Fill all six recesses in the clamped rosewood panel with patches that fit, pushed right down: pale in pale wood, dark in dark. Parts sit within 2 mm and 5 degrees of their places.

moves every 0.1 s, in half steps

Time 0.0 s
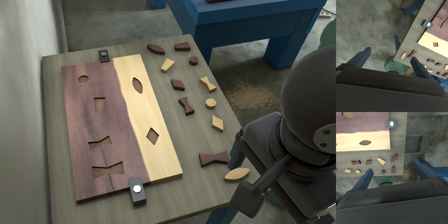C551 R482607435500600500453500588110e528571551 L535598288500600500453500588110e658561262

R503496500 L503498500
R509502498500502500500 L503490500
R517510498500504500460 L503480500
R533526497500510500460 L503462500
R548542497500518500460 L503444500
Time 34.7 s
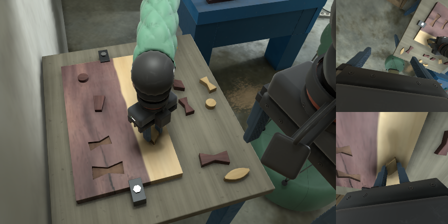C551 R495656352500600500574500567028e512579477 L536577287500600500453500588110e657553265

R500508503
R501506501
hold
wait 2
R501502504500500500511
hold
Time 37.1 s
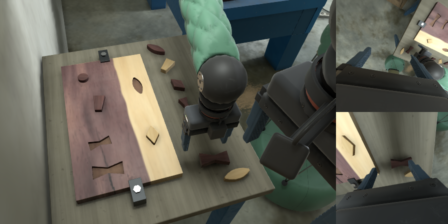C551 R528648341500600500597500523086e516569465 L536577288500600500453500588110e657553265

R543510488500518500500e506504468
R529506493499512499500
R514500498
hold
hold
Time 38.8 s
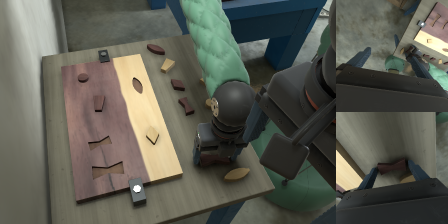C551 R535661339499600500599501514086e516574460 L536577287500600500453500588110e657553265

hold
R501498501500500500473
hold
hold
hold
R501496504
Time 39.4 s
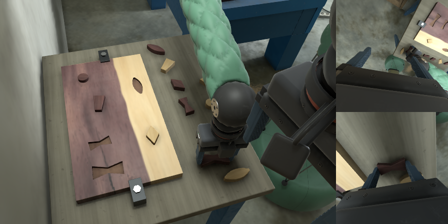C551 R535661339499600500599501514071e516574460 L536577287500600500453500588110e657553265

hold
hold
hold
R501486501
R501472501
R500446503
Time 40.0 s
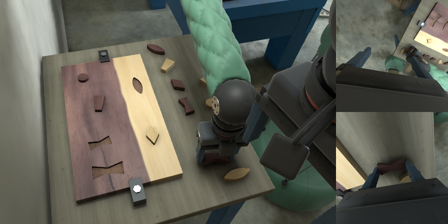C551 R535658339499600500599501514071e517573461 L536577287500600500453500588110e657553265

R496428501500498500500e506476500
R473420497500496500500e507474499
R448426493500496500500e506484495
R420452489500496500500e502502487
R403480485
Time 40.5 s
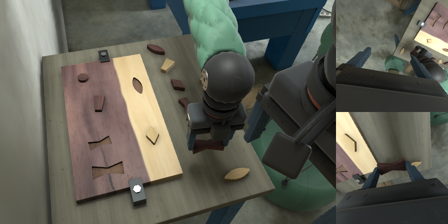C551 R525641337499600500598501517071e518565462 L536577287500600500453500588110e657553265

R390494483500498500500
R390498483499496501500
R393498483
R396496484500496503500
R393498483500496503500
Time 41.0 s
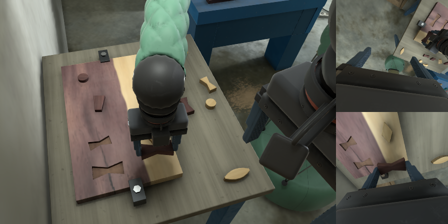C551 R495641332500600500598500520071e518571457 L536577287500600500453500588110e657553265

R399500484500496503500
R407502484
R417504489500498503500e514532438
R441504491e515526448
R461502495499498501500
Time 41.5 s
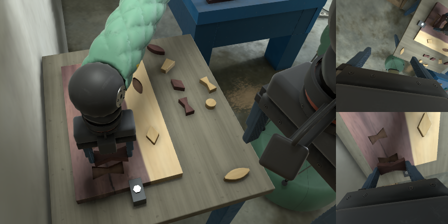C551 R472642328499600501597501522071e520576446 L536577287500600500453500588110e657553265

R483506499
R496510501
R503512503
R503508503
hold
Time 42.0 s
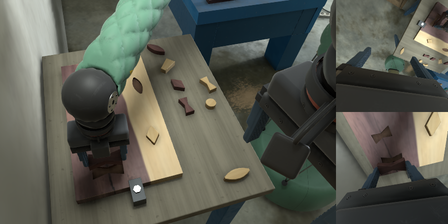C551 R470645327499600500597501523071e520578445 L536577287500600500453500588110e657553265

hold
hold
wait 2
R500508503
R501520501
R503530503501500501500
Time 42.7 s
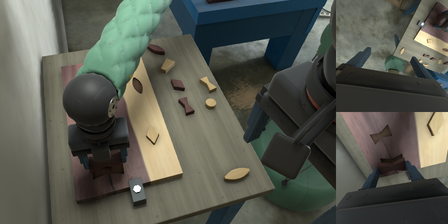C551 R470648327499600500597501523071e520580445 L536577287500600500453500588110e657553265

R503530503
R501526501
R500522503
R501514504
R501510504
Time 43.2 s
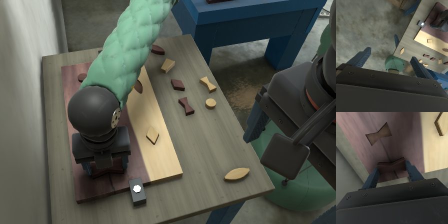C551 R470655327498600501597501523071e519583444 L536577287500600500453500588110e657553265

R501506501
R501508501
R501506501
R501506504
hold
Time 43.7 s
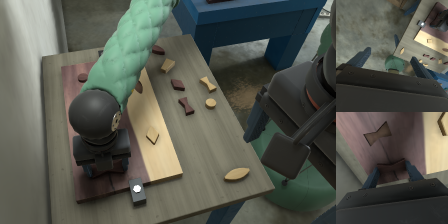C551 R470657327499600501597501523071e519585444 L536577287500600500453500588110e657553265

hold
R501502501500498500511
hold
hold
R501498504
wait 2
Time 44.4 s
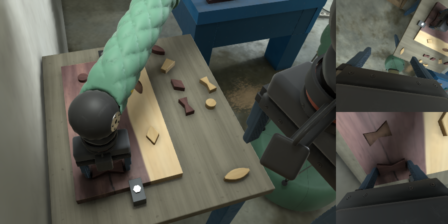C551 R470657327499600501597501524082e519585444 L536577287500600500453500588110e657553265

R501486504
R506470503
R522450504
R547440504500498500500
R576454504500496500500
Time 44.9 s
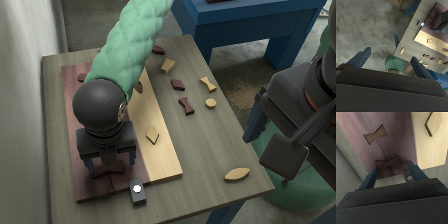C551 R474649327499600501597501524082e519580447 L536577287500600500453500588110e657553265

R600478503500494500500e500484506
R614494504500494500500e500488508
R612498504500494500500e500494503
R616498503500494497500e501498499
R614496504500496497500
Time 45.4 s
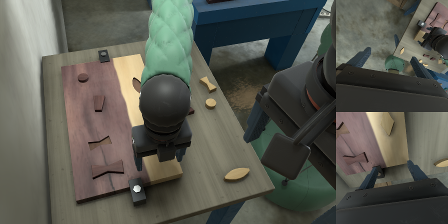C551 R503647328498600500596502530082e518573453 L536577287500600500453500588110e657553265

R617498504499494499500
R617496504499494499500
R613500506500496497500
R612502504500496497500e507500475
R600508503500494497500e507502475
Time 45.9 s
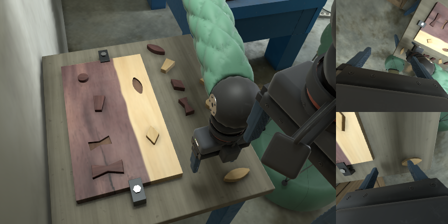C551 R533647328499600500594501534082e519569452 L536577287500600500453500588110e657553265

R588512504
R563514505500498500500
R537508502500498500500
R518504502
hold
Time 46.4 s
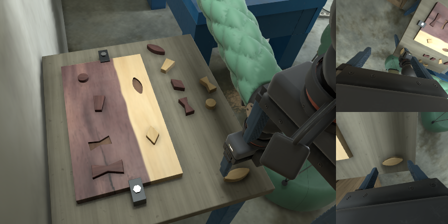C551 R548650328499600500593501536082e521569449 L536577287500600500453500588110e657553265

hold
R500496503
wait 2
R500504503
R500514503
R500528503
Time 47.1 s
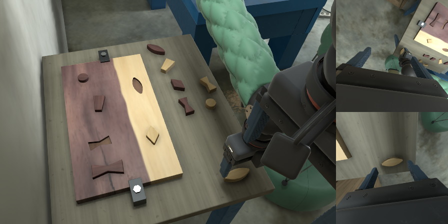C551 R548652328500600500593500536082e520570449 L536577287500600500453500588110e657553265

R501536501
R501534501
R501526501
R500514503
hold
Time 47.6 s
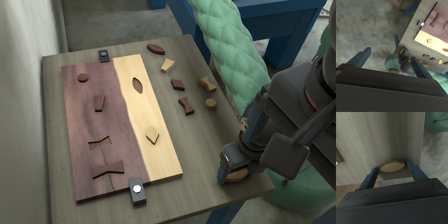C551 R548660328500600500593500536082e520574448 L536577287500600500453500588110e657553265

hold
R503498503499500499474
hold
hold
hold
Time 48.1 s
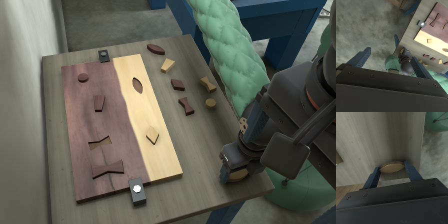C551 R548661328500600500593500536067e519575448 L536577287500600500453500588110e657553265

hold
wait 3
R500484503
R500470503500502500500
R501448501500512500500
R498432504500524500500e507468502
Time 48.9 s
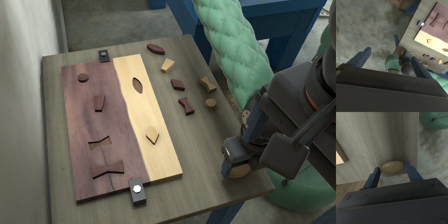C551 R548653328500600500595500530067e520572449 L536577287500600500453500588110e657553265

R488424516499532501500
R474428531500536500500
R456450550500538500500
R443474562500538500500
R439492566500536500500
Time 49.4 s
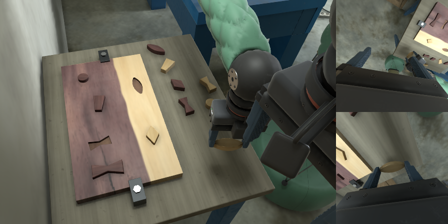C551 R539641338500600499600500501067e519563461 L536577288500600500453500588110e657553265

R436496569500538500500e487504557
R437498568500538500500e490502558
R439496566500538500500e492504556
R437496568500538500500e492506556
R437496568500538500500
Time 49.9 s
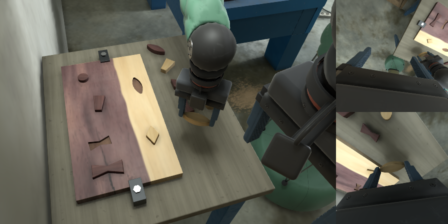C551 R520641357500600499593500463067e517561480 L536577287500600500453500588110e657553265

R437498571500540500500
R437498571501540501500
R436496569501538501500
R437496568500538500500e499508547
R439498566500538500500e501508545
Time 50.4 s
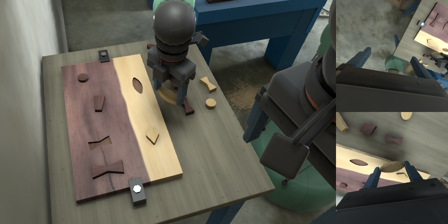C551 R503641375500600500573500432067e516561498 L536577288500600500453500588110e657553265

R439496566500538500500e501510545
R437498571500538500500e499516544
R437500568500538500500e501514540
R442502564500536500500e501514534
R452502554500530500500e500512524
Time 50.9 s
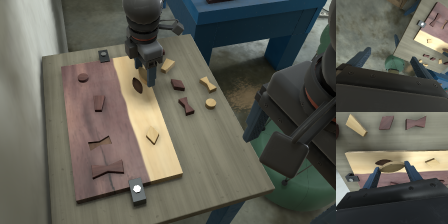C551 R487642392500600499546499411067e518562512 L536577288500600500453500588110e657553265

R464502541501522501500
R476502527501514501500
R489508512
R498512504
R501510501
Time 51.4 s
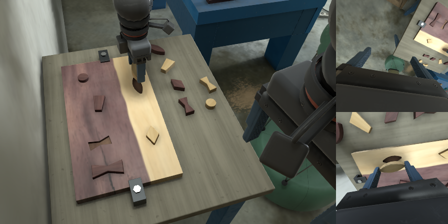C551 R482644397500600500538500408067e518564517 L536577288500600500453500588110e657553265

R501506501
hold
hold
hold
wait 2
R503508500
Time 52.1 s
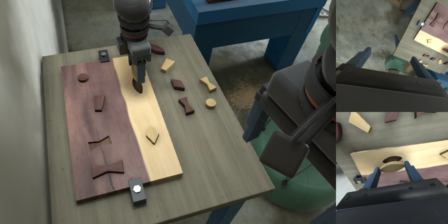C551 R482645397500600500539500408067e518564517 L536577288500600500453500588110e657553265

R503520500499500499500
R504530502
R503532503
R501528501
R503522500
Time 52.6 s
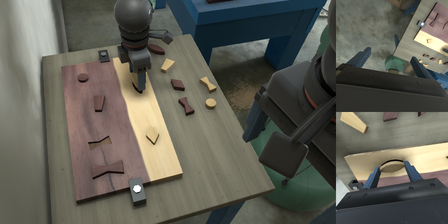C551 R482653397500600500539499408067e517568516 L536577288500600500453500588110e657553265

R503516500
R501510501
R501508501
R501508501
R503510500
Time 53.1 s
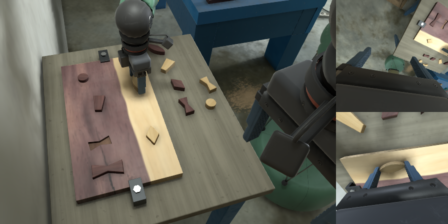C551 R482656397500600499538499408067e516570516 L536577288500600500453500588110e657553265

R503508500500500500500
hold
hold
R503502500500500500511
hold
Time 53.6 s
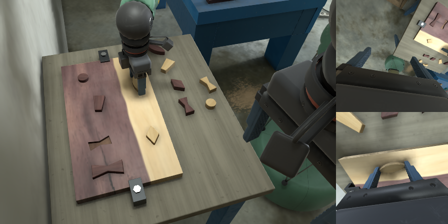C551 R482657397500600500538500408070e516570516 L536577288500600500453500588110e657553265

hold
R501498501
hold
hold
R501486501e498498486
R506472500
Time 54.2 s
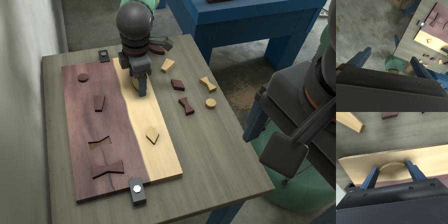C551 R482656397500600500538500408078e516569515 L536577288500600500453500588110e657553265

R520452492
R539444486500500500490
R565454473
R590474462e498484462
R601494457e495490453
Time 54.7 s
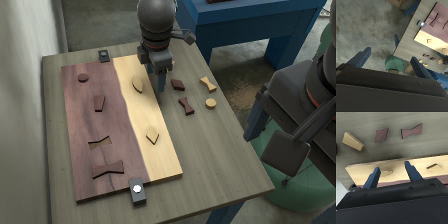C551 R495647391500600500539500408068e517563513 L536577288500600500453500588110e657553265

R600500458e495492450
R588508463e494498452
R575512470e494502454
R555512480
R536508489499498499500
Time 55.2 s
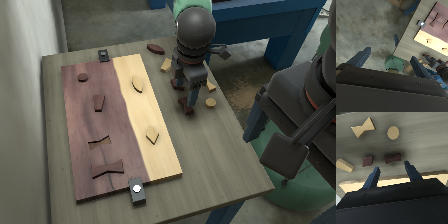C551 R516650382500600500538500408068e517560504 L536577287500600500453500588110e657553265

R516504497
R506500500
hold
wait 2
R501504501
R500514503
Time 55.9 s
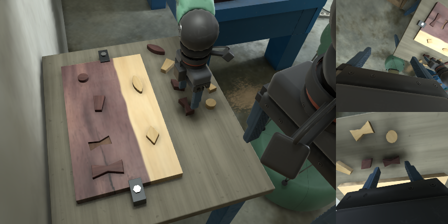C551 R518651381500600499539499408068e517561503 L536577288500600500453500588110e657553265

R500528503501500501500
R500538503
R501538501
R500528503
R501514501
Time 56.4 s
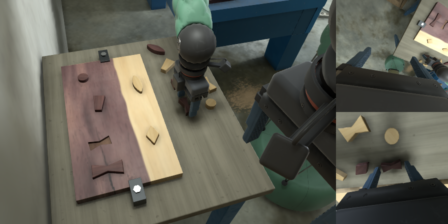C551 R518660381500600500539500408068e515565502 L536577287500600500453500588110e657553265

R501506501
hold
hold
R500496503500500500474
hold
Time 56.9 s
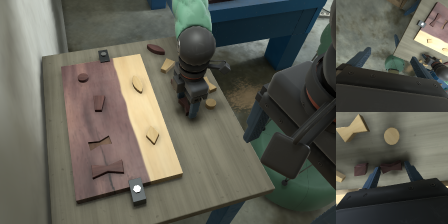C551 R518661381500600500539500408064e515566501 L536577287500600500453500588110e657553265

hold
hold
hold
hold
R501486501
R501472501500504500500e502490490
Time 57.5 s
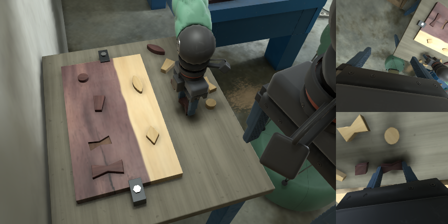C551 R518659381500600500539500408053e515565501 L536577288500600500453500588110e657553265

R503456503500514500500
R501446501500524500500
R496438498500530500500
R489438494500534500500
R474444486500538500500
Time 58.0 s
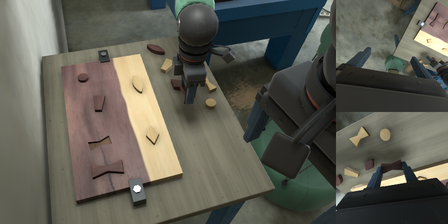C551 R516645380500600500515500401053e518558503 L536577288500600500453500588110e657553265

R460460477500540500500
R451474469500540500500e499494455
R445488466500538500500e497500449
R445494466500538500500e495508447
R445498469500538500500e495510447
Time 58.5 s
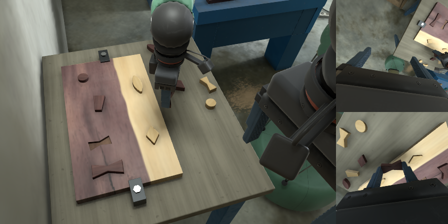C551 R504641372501600501482501402053e518555494 L536577287500600500453500588110e657553265

R444498468500538503500e496512445
R444496465500538503500
R445496466499538501500
R442498466499538501500
R442498469500538500500
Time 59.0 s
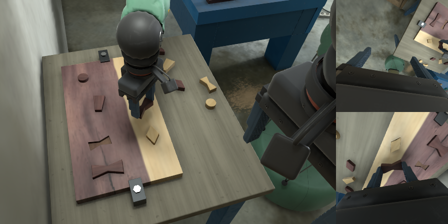C551 R487641361501600501446501416053e518556483 L536577287500600500453500588110e657553265

R445498466500538500500
R444496468500538503500
R445498466500538503500
R444498468499540501500
R446500468499538501500
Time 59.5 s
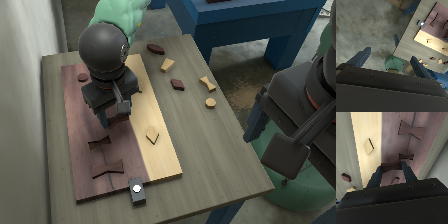C551 R472641352501600501420501440053e518559469 L536577287500600500453500588110e657553265

R449500471499534501500
R456502475501530501500
R467504481501522501500
R478502488499514501500
R489506497499508501500
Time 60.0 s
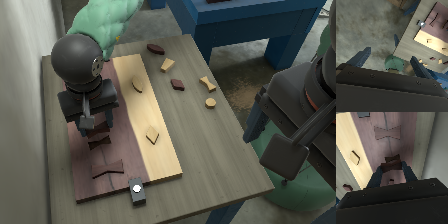C551 R463642346501600501409501457053e519564458 L536577287500600500453500588110e657553265

R496510501
R501512501
R501506501e501520475
R503502503e503516476
hold
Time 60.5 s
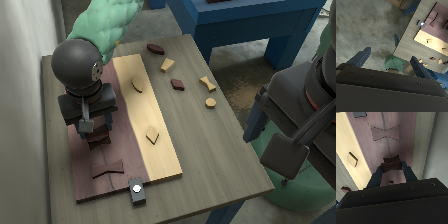C551 R462645346500600501409501459053e519564457 L536577287500600500453500588110e657553265

hold
hold
hold
R500508503
R500520503
R501528504499498499500
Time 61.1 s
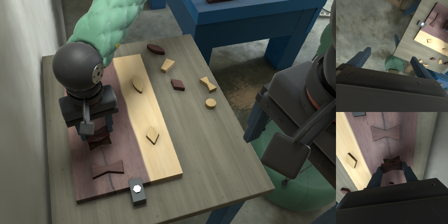C551 R462647346500600501409501459053e519565457 L536577287500600500453500588110e657553265

R501530504
R501526504
R503522503
R503514503
R500510503
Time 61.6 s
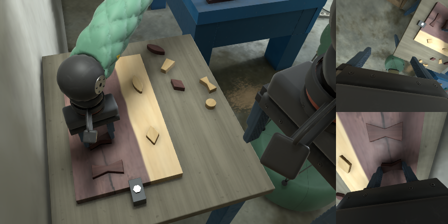C551 R462654346501600500409501458053e518569457 L536577287500600500453500588110e657553265

R500508503
R500508503
R503506503
R503504503
hold
